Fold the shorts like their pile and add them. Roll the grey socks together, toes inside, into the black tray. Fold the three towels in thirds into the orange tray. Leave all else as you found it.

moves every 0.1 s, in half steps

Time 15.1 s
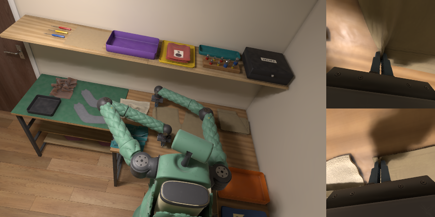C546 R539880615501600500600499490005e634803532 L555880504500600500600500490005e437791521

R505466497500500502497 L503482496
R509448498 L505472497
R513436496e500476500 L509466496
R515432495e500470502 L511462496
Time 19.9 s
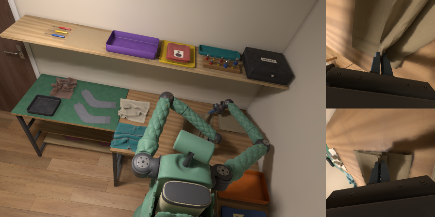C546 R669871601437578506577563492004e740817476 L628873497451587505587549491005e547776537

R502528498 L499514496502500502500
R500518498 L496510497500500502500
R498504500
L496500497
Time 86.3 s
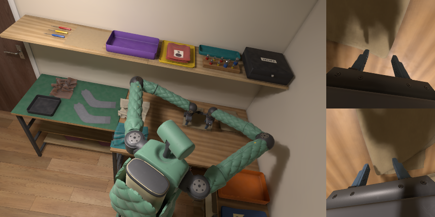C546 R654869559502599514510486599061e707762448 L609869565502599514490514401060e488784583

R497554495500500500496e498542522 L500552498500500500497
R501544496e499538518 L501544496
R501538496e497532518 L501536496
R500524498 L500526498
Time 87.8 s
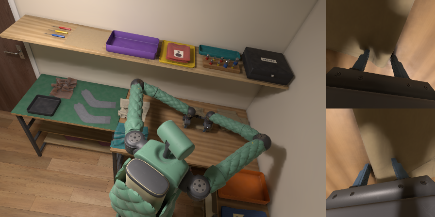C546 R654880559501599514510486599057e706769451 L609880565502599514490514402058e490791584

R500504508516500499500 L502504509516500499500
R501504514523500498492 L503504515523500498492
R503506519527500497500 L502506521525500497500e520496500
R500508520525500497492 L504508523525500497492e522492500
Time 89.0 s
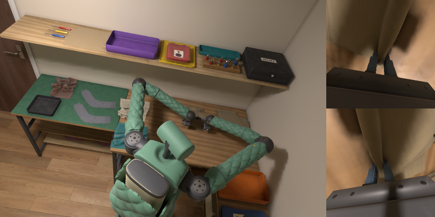C546 R654880563504593536509464593016e709769447 L610880569504593536490537408017e493788584

hold
R500504502502500500495 L498506500502500500494
hold
R500504500500500500495
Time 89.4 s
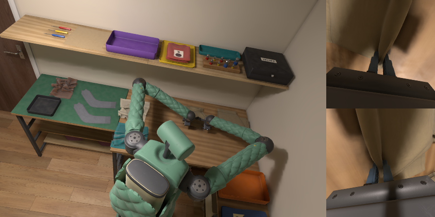C546 R654880564504593537509463592013e709770447 L610880570504592538491538408013e493788584

hold
L498508500498500502495
R500500500 L498504502
R500492502502500498500 L498496502500500502500
R500476508504500499500e495492505 L497480506502500500492
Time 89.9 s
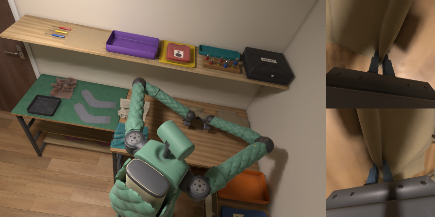C546 R654879564504593538509462592012e709769447 L610879570504592538491538408010e493788584

R500456512506500499500 L498460510504500501496
R501436516506500499500 L499440516506500499500
R503422519508500500500 L500424520508500500500e494462497
R500422520510500500500 L500422520508500500497
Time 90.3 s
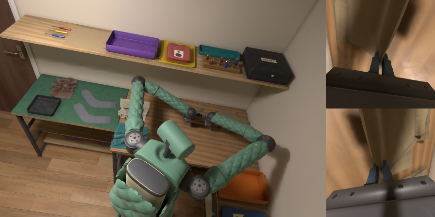C546 R655868568504591542509458590012e709764445 L610868574504591542491542410009e491781583

R501422525511500498500e494478501 L503422525510500500500
R504424531509500498500e488478510 L504424531510500500500
R504426535508500500500e488482512 L504426533508500500500
R505430540508500500500e487488514 L503428537508500500500
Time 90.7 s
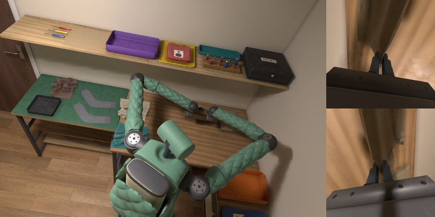C546 R655852575505588548509452587012e707757444 L611852581505588548491548413008e488773582

R505432540508500500500e487490516 L504430542510500500500
R504428543511500498500e486492518 L504428543510500500500
R504428542511500498500e486492518 L504426542509500498500
R507428538508500500500e486494518 L505428538509500498500
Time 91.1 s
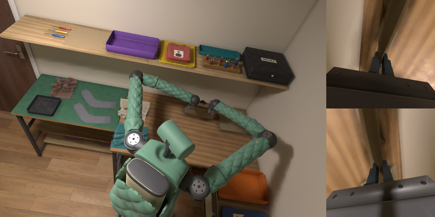C546 R656837585506584553508446584012e705752446 L611837591506585553492553416008e486766580

R506428532508500500500e487494516 L506430534508500500500
R509428526508500500500e490492510 L509428526508500500500
R518426522508500500500e493492507 L518424522510500500500
R525428517508500500500 L523428517510500500500
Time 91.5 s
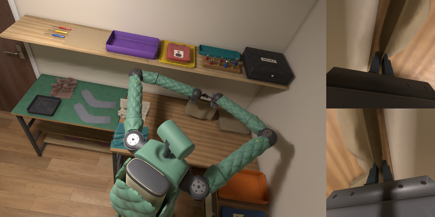C546 R659822592506582558508442581012e703747445 L614822598506581558492558419008e486760579

R526436513509500498500 L526434513508500500500
R521452508 L523450508
R513464505504500499500 L513466505504500499500
R508480501 L506480501
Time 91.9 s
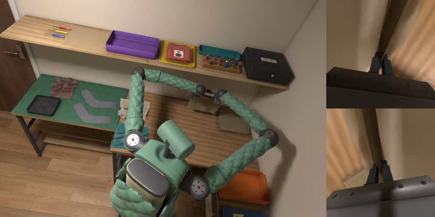C546 R663812594506579561508439579012e703746443 L618812601506579561492561421008e489756578

hold
R501496496
L501496496
hold
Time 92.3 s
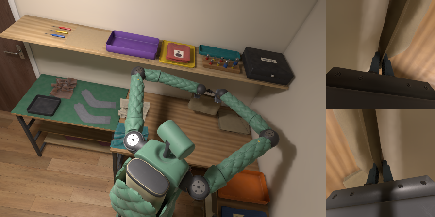C546 R663811595506579561508438578012e703745443 L618811601507579561492561421008e489756578

hold
L501496496
R501496494
L501496496
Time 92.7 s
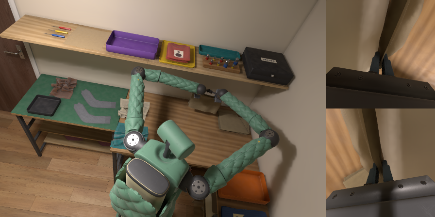C546 R663811594506579561508438578012e704745443 L619811601507579561492561421008e489756578

hold
hold
L501496496
hold
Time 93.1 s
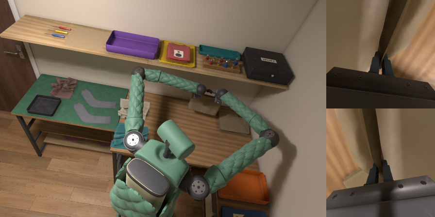C546 R663811594506579561508438578012e704745443 L619811600507579561492561421008e490756578

hold
hold
hold
hold
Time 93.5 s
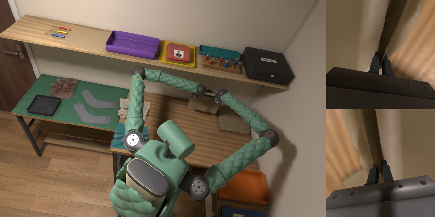C546 R663811594506579561508438578012e704745443 L619811600507579561492561421008e490756578

hold
hold
hold
hold
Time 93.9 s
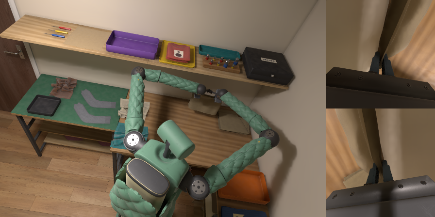C546 R663811594506579561508438578012e704745443 L619811600507579561492561421008e490756578

hold
hold
hold
hold
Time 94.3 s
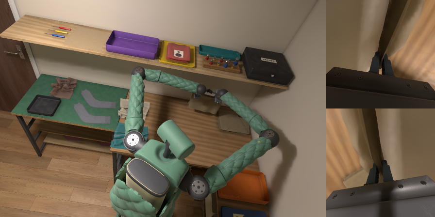C546 R663811594506579561508438578012e704745443 L619811600507579561492561421008e490756578

hold
hold
hold
hold
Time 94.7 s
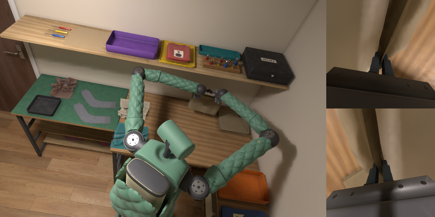C546 R663811594506579561508438578012e704745443 L619811600507579561492561421008e490756578

hold
hold
hold
hold
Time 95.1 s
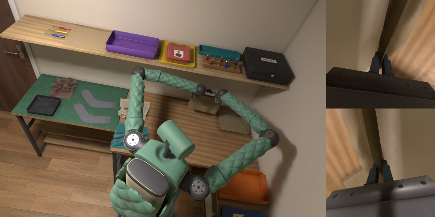C546 R663811594506579561508438578012e704745443 L619811600507579561492561421008e490756578

hold
hold
hold
hold
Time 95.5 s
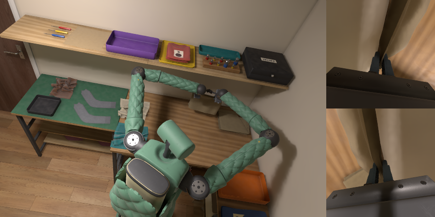C546 R663811594506579561508438578012e704745443 L619811600507579561492561421008e490756578

hold
hold
hold
hold
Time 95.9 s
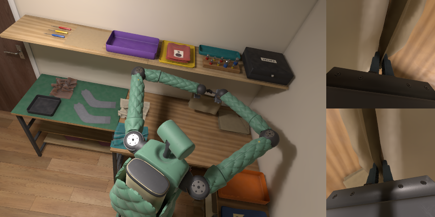C546 R663811594506579561508438578012e704745443 L619811600507579561492561421008e490756578

R503496496
R507498497 L507496497
R515500497 L515498497e530500502
R529502495 L529502495
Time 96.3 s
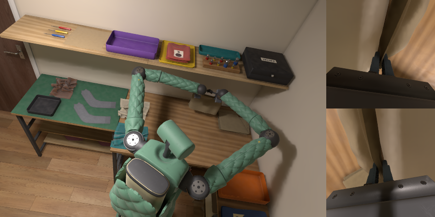C546 R665811594506579561508438578012e704746442 L620811600507579561492561421008e491755577

R544506494e508520501 L543504496
R556508496 L554508496
R560506497 L560508497
R564506498 L564508498
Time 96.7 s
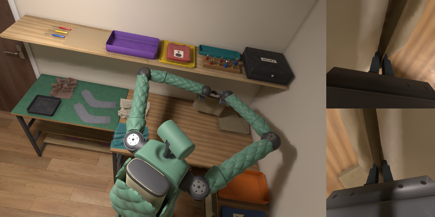C546 R674813594506579561508439579012e707749439 L630813600506579561492561421008e502756578

R562506497 L562508497e578510496
R559506499 L560506497
R559504499e506528509 L559502499
R561504499 L561502501
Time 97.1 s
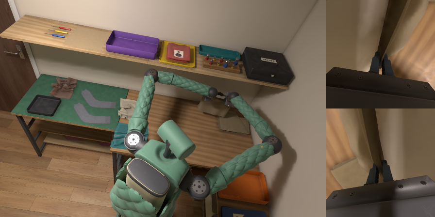C546 R690816594506579561508438578012e710753437 L645816601506579561492561421008e516756576

R561502501 L561504501
R560502503 L558504503
R560502503 L560502503
R560500505e501532518 L560500505e574516485
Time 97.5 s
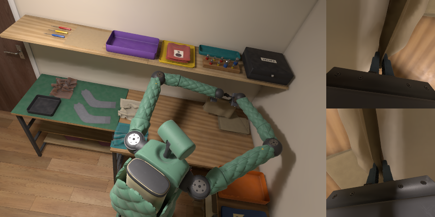C546 R703817595506579561508438578012e713758435 L659817602506579561492561421008e529759574

R560500505e500532522 L560500505e577516482
R560500507e498536524 L558500507e577518482
R560500507e498536524 L558500507
R559500509 L559498509
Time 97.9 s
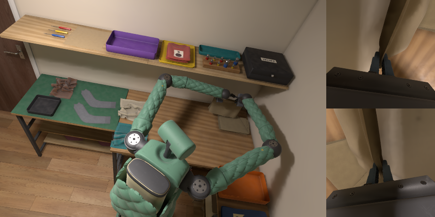C546 R718818597506579561508438578012e714762436 L673818603506579561492561421008e543760570

R557500511 L557500511
R557498511 L557500511
R559498511 L557498513
R559498511 L559496513
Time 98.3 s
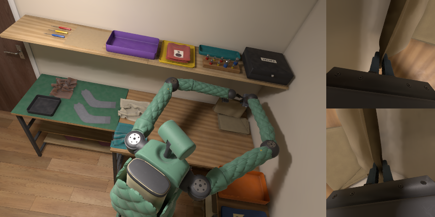C546 R731819600506579561508438578012e714768439 L686819606506579561492561421008e556763566

R557496513e483536550 L557498513
R551496512e481532549 L551498512
R543492512e479532549 L543496510
R529494507 L529494507
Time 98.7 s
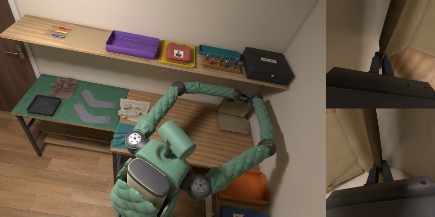C546 R743820603506579561508438578012e712771443 L698820609506579561492561421008e568766559

R516496503 L516494503
R504494501 L504494501
L498496500
R496494499
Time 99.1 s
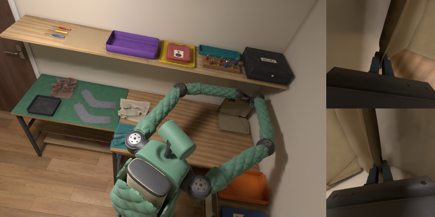C546 R746820603506579561508438578012e711772445 L701819609506579561492562422008e571767558

hold
hold
hold
hold
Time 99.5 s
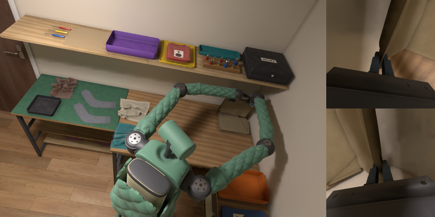C546 R746820603506579561508438578012e711772445 L701820609506579561492562422008e571767558

R494492499 L494494501
R492492500 L491494502
hold
hold
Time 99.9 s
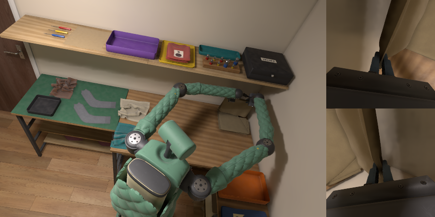C546 R745819604506579561508438578012e711772445 L701819610506579561492562422008e570767558

hold
hold
hold
hold
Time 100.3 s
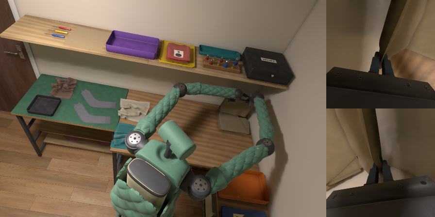C546 R745820604506579561508438578012e711772445 L701819610506579561492562422008e570767558

L496496499
hold
hold
hold
